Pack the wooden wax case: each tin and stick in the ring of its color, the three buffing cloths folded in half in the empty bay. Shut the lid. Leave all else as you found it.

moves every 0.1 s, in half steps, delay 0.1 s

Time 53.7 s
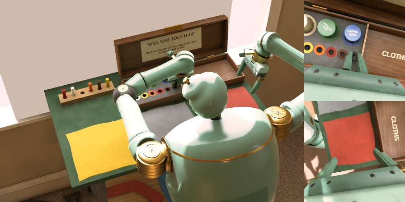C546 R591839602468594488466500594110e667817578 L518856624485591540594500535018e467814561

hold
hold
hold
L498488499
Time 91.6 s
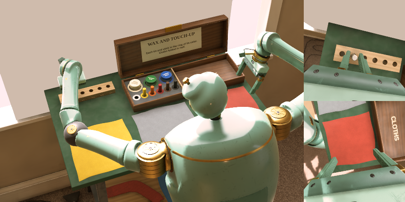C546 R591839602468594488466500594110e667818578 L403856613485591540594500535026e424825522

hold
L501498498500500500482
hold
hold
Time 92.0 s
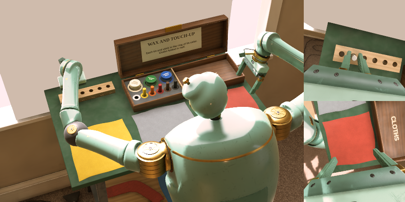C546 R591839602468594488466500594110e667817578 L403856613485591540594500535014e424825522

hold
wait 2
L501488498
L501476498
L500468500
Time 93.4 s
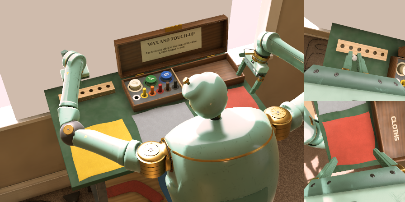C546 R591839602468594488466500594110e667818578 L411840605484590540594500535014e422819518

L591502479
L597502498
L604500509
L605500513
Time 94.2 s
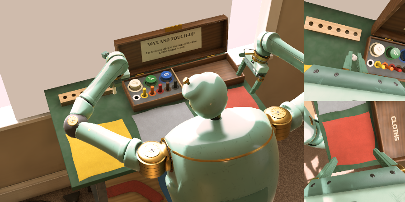C546 R591839602468594488466500594110e667818578 L453841605485591539594500535014e425816524

L580498511
L568502510
L553504505
L535510503
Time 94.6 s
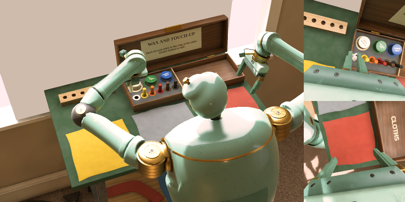C546 R591839602468594488466500594110e667817578 L470841607485591539594500535014e431812534

L520516502
L508522501
L504526499
L503524499
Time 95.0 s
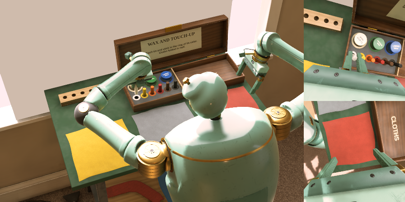C546 R591839602468594488466500594110e667818578 L474845608485591539594500535014e433813537

L501518498
L499510497
hold
hold
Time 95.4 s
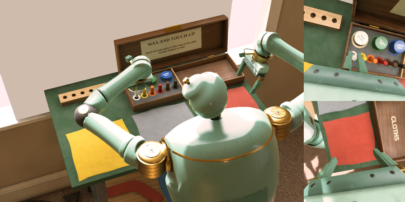C546 R591839602468594488466500594110e667818578 L474849608485591539594500535014e433816536

hold
L500506500
L500512500
L500516500
L501516498
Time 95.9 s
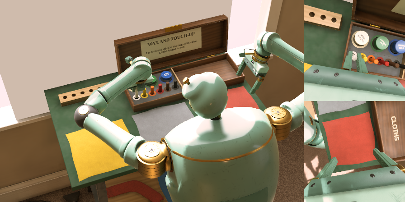C546 R591839602468594488466500594110e667818578 L474851608485591539594500535014e433817536

L501516498
L501516498
L501514498
L500512500
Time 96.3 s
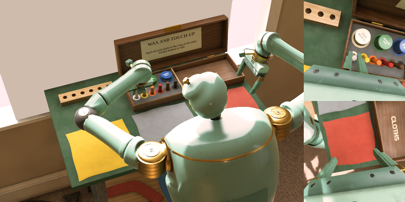C546 R591839602468594488466500594110e667818578 L474855608485591539594500535014e432819536

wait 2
L501500498
hold
L501500498500500500514
L501500498500500500508
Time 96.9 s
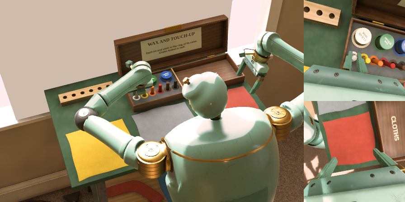C546 R591839602468594488466500594110e667817578 L474856608485591540594500535014e432820536

hold
hold
hold
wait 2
R489500496 L500488500
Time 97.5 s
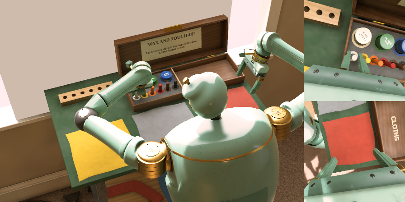C546 R591839602468594488466500594110e667818578 L474856608485591540594500535022e432820536

R477502493500500500496 L500476500
R468504489501500498500 L501462498
R458504488501502496492 L501454498500500500504
R450504486503506497500 L497454497499504502500
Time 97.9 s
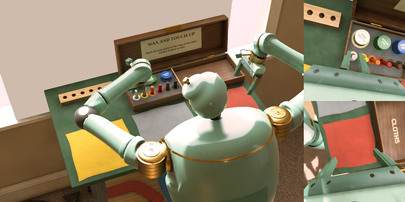C546 R587840601469594488466500594110e665818581 L474852608485591540594500535022e432817536

R448506485503506497490 L496460494497510501500
R450506486502506494500 L493476489496520501500
R451504488502506494497 L488492486493528502500
R454504487501504496500 L487500483492532504500e488520486
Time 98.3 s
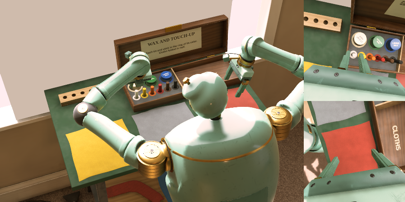C546 R575841598472596491470500595100e656817589 L473843607488591539596501527026e432813535

R456504488501504496497 L489500484492532504504
R458506488501504496500 L489502484493532502500
R458504488501506496500 L487502483493532502500
R456504488501506496500 L487502481492530504500
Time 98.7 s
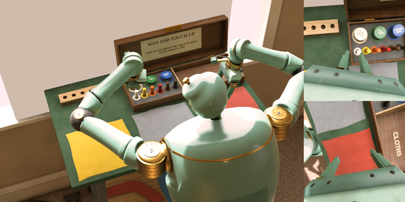C546 R565843596475597493473500596094e646816596 L470844603495593536600505502030e429817532

R456504488501504496495 L487500481492532504505
R456504488501504496500 L487502483491532503500
R456504488501504496500 L487502483491530503500
R456506488501504496500 L487500481493532502500
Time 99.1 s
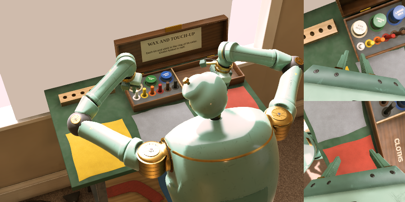C546 R555844594479598495477500597089e635814601 L467844599501595531597506478035e427818528

R458504488501506496495 L487500481493532502504
R458504486501506496500 L487500481492530504500
R456504486501504496497 L487500483492530504503
R456504488501504496500 L487502483493532502500
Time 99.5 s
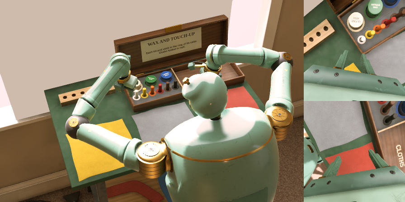C546 R545845591482598496481501598084e624811604 L464845596505597525589507454039e425819526

R456504488501506496500 L485502480492532504500
R456506488501506496500e448498504 L485500480492532504500
R456504488501504496495e444500503 L487500481492532504504
R458504488501504496500 L487500481492530504500
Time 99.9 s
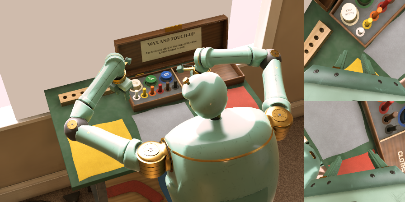C546 R535847589486599497485500599081e612809605 L461845592509598518575506434042e424820524

R458504488501504496500 L485500482492530504503
R458504488501504496500 L485500482491532501500
R456504488501506496495 L485500480491532501500
R454504487501506496500 L485502480494530504500
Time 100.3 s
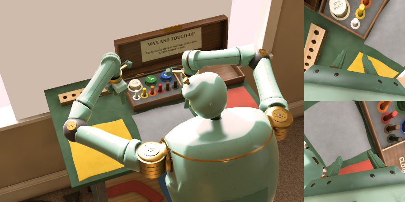C546 R526848586490599499488500599076e600807605 L458846588510599510556503417049e424820523

R454504485501504496497 L485506482494528504504
R452504484501504496500 L485508482496528505500
R450506486501506496497 L485510482498528508503
R448506485501506496500 L485512482498528508500e494494485
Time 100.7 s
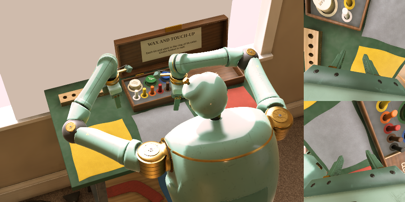C546 R515849584493600499492500600068e588805603 L454847584508600504536501407053e423820521

R448504485499506496500 L484514484498528508500e493490483
R450504486499506496500 L484512484498526506500
R454506487501504496496 L486510485498524506504
R459504489501504498500e456508479 L487508487498522506500
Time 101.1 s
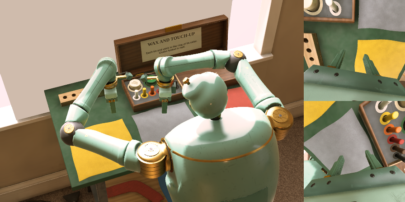C546 R504851581498600499497500600065e575803598 L451850581503600501515501401056e422819518

R468502489501504498500 L491506489499516504500
R477502493 L494506492499512502500
R485500495 L496504494501508503500
L499500497
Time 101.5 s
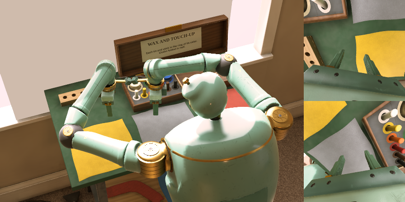C546 R496852579500600500499500600061e567804593 L448852579500600500501500400060e421821516

R499500497500500500503
hold
R501498498500500500496
hold
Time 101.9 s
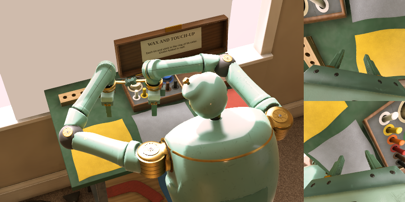C546 R495852579500600500499500600064e566804593 L448852578500600501500501400060e421821516

R502498501
hold
hold
hold
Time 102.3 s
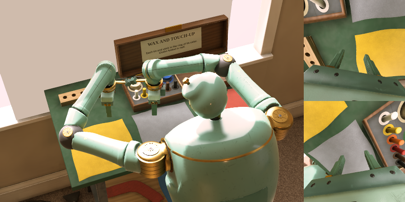C546 R495852579500600500499500600060e566804593 L448852578500600501500501400060e421821516

hold
hold
R501498498
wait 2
B500500501
B500500509
B500500525
B500500541
B500500553
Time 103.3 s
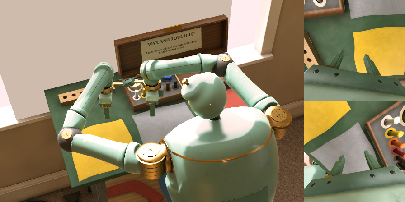C546 R492852576500600500496500600060e561804593 L445852574499600500504500400060e419821511

B500500561
B500500565
B500500563
B500500555
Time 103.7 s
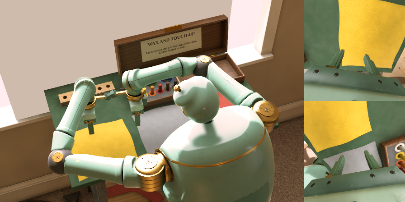C546 R474852562500600500478500597060e540804591 L428852551499600501522501402060e415821484

R503498499 B500500543
B500500528
B500500511
hold
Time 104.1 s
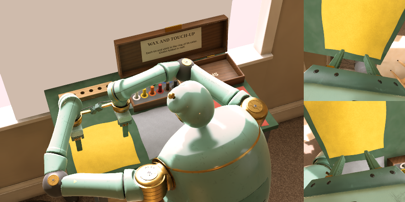C546 R463852549500600500465500594060e525804587 L419852533500600501534501406060e415821465

hold
hold
R501500498 L501500498
R502506501 L503506499
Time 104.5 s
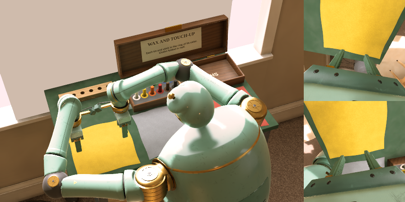C546 R463852549500600500465500594060e524804587 L419852532499600501535501406060e415821464

R502516501 L503512499
R501526498 L503522499
R501536498 L503530499
R503542499 L503536499
